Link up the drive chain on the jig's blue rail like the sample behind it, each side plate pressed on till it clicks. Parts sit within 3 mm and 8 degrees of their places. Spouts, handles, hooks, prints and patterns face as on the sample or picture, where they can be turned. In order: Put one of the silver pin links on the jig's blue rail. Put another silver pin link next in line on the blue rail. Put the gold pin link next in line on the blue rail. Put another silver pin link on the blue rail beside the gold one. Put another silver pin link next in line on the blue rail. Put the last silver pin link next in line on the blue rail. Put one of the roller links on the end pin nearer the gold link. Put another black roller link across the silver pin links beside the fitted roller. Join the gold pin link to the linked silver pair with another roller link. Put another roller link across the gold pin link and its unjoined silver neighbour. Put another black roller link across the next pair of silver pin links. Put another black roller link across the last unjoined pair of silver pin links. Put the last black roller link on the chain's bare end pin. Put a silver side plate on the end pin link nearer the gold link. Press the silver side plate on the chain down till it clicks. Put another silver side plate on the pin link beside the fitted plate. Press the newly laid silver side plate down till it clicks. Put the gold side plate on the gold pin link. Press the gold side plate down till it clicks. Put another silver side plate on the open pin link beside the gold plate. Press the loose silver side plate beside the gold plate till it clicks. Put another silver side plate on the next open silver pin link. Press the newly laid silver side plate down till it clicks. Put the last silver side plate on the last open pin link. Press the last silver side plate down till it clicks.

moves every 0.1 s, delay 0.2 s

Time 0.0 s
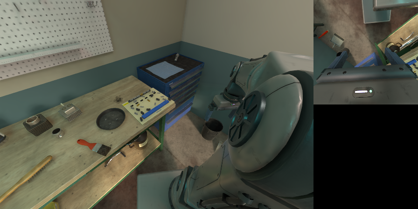C544 R571604335500600500401500488110e528520262

hold
B505500500
B518500500
B534500500
B545500500
B546500500
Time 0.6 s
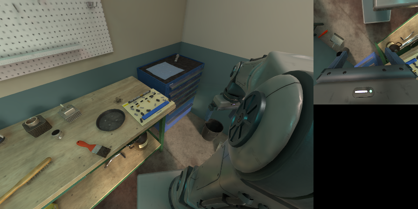C544 R571604335500600500401500488110e528520262

B538500500
B522500500
hold
hold
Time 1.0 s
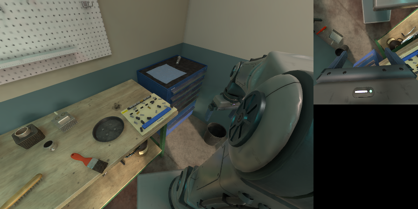C544 R571604334500600499401500488110e528520261

hold
hold
hold
hold
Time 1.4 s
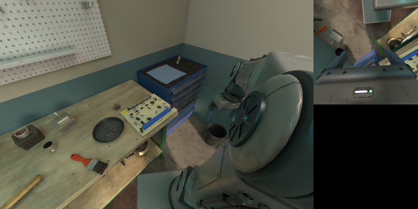C544 R571604335500600499401500488110e528520262

R496501503500503500460
R492502508501507500460
R485504515501513500460
R479505520500519500460
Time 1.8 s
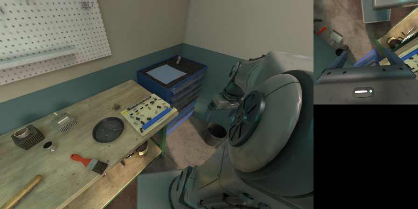C544 R570604336500600500400500493077e528520262

R473507526500524500460
R469508531500528500473
R464509535500531501500
R461511538500534501500
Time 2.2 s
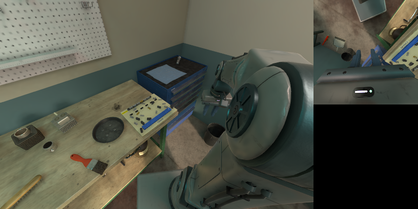C544 R559607347501600500403501526011e530520268

R460512539500536500500
R459513540501537500500
R458514540501538501500
R459514540501538501500
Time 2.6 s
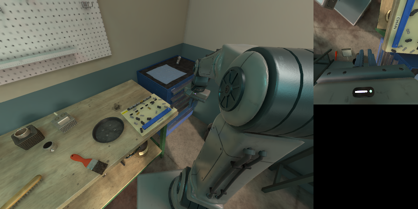C544 R542612363501600500429501570011e533521282

R460514539500536500500
R461515537500535500500
R464514535501533501500
R468513532501530501500
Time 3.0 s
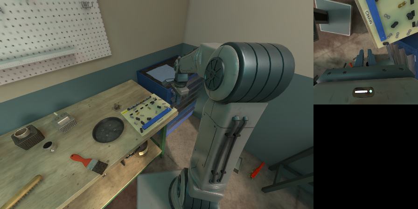C544 R525618380501600499474501597011e533525299

R471512528501527500500
R474512526500524500500
R478509522500520500500
R483508518501516500500
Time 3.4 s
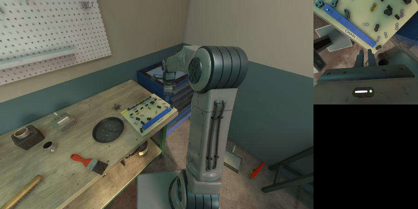C544 R512624393500600499514500599011e528530313

R487506513501512501500
R490504509500509501500
R495502506500506500500
R497501503
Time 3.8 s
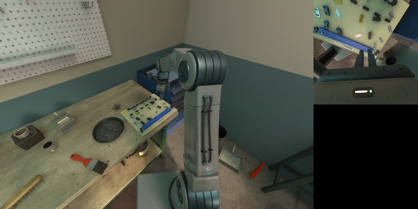C544 R506627399500600500533500594011e525534319

hold
hold
hold
R505506502
R510514505500499500500
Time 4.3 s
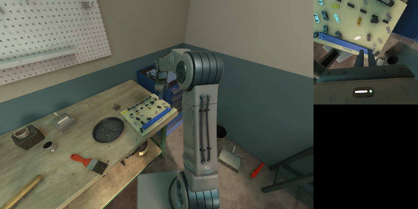C544 R505627400500600500535500594011e524535320

R516525509500498500500
R520533510500497500500
R520536510500496500500
R518534509
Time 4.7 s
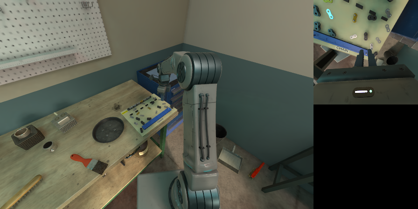C544 R511636403500600500533500594011e526538325

R512525506501498500500
R507515503
R503506501
R501502501500500500500
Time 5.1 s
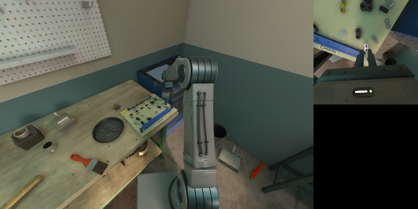C544 R517647405500600500530500596011e528542330

hold
hold
R500506499500501500500
R499513499
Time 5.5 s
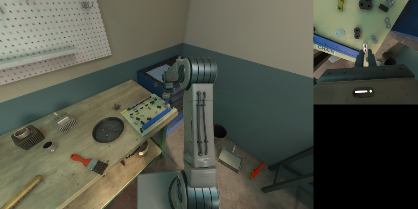C544 R517648405500600500530500596011e528543331

R499515500500501500500
R499512500
R500508499
R500505500
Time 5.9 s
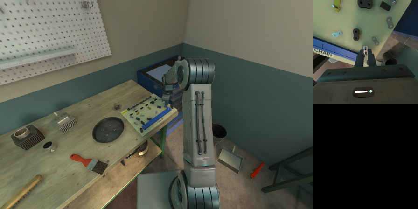C544 R517653405500600500531500595011e527544333

R500503500
hold
hold
R500499500500500500489
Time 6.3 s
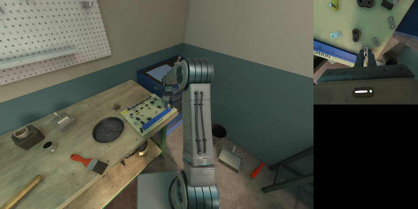C544 R517655405500600500531500595011e527545334

hold
R500500500
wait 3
R500487500e504496495
R500475499500499500500
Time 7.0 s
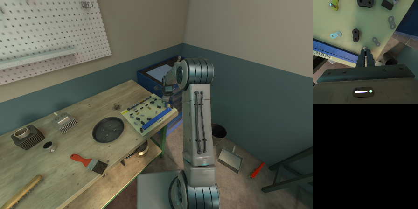C544 R517655405500600500531500595004e527545333

R500476496500492500500
R499486492500482500500
R499494488500470500500
R500497484500462500500
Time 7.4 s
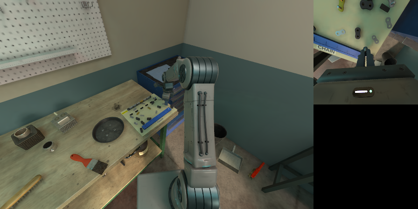C544 R516647404500600500523500597004e529541329

R500499481500457500500
R499501482500457500500
R499502484500462499500e512495494
R500502488500469499500
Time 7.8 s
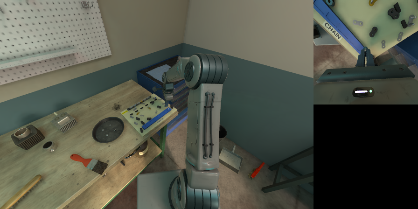C544 R516646397500600501467499594004e533538325

R500502492499479500500
R500502495499489500500
R499502498500495500500
R500502499
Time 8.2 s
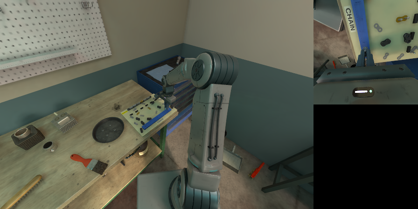C544 R516647393500600500433500574004e537537324

R500502500
hold
R500500500
hold
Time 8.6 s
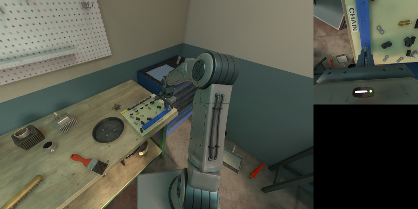C544 R516648392500600500431500572004e537537324

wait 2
R500505500
R500509500
R500510500
R499508500
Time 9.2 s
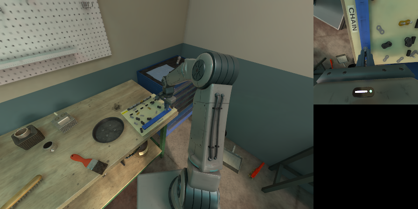C544 R516649392500600500431500573004e537538325

R500507500
R500506500
hold
R500501500
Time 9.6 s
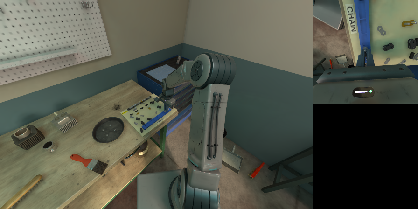C544 R516653392500600500431500572004e536539326

hold
hold
R500501500500500500510
R500501500500500500507
hold
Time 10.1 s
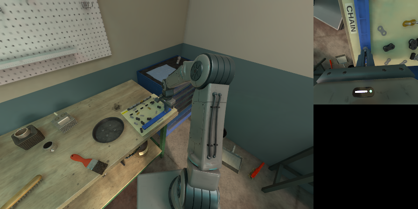C544 R516653392500600500431500572004e536539326

hold
R500496500
R500490500
R498487504500502500500
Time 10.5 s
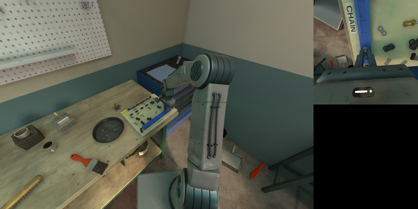C544 R516653392500600500431500572011e536539326

R494488511500505500500
R487491522500510500500
R480494533500516500500
R475496542500520500503
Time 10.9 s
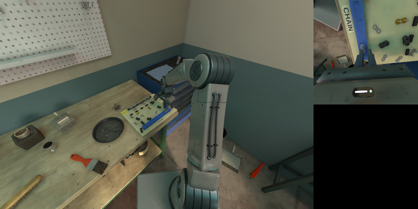C544 R513648397500600500437500578011e534540327

R473499546500521500500
R473502546500521501496
R474504544500520501500
R478505538501518500500
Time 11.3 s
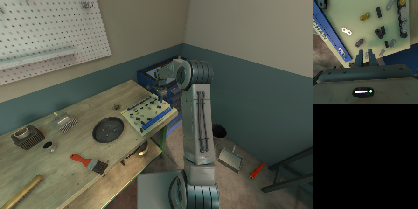C544 R502647416500600500463500593010e526551339

R482505531501515500500
R487504522501510500500
R493503514500506500500
R497501506
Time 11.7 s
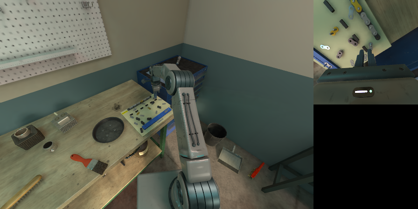C544 R494649429500600500484500599010e518564348

R499500502
R500500500501500500500
R500500500
hold
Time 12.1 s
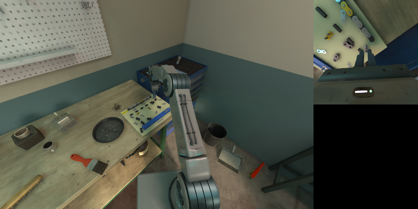C544 R493650431500600500487500599010e517566350

R500504500e504503502
R500511501500498500500
R501514501
R501509500
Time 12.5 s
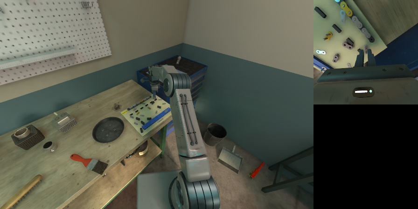C544 R493651431500600500486500599010e518567350

R501504499
hold
hold
R500500500500500500490
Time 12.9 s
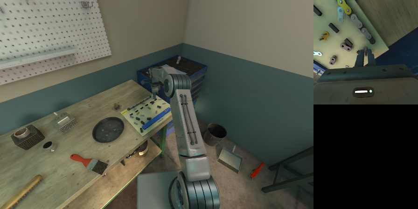C544 R493654431500600500485500599010e518568351

hold
hold
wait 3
R500487500
R500475499500499500500
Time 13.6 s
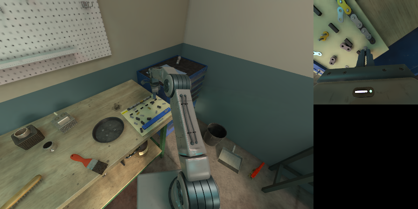C544 R494654431500600500485500599004e518568351

R503476491500496500500
R507486481500493500500
R512492467500488500500
R516493456500483500500
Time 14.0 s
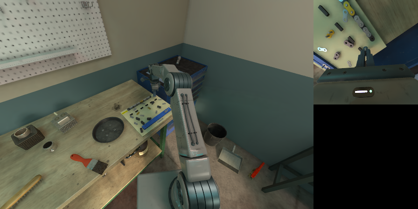C544 R494646429500600500481500598004e520561346

R519496448500480500500
R519499446499479500500
R519502448499480499500
R517503452499481500500e517475471
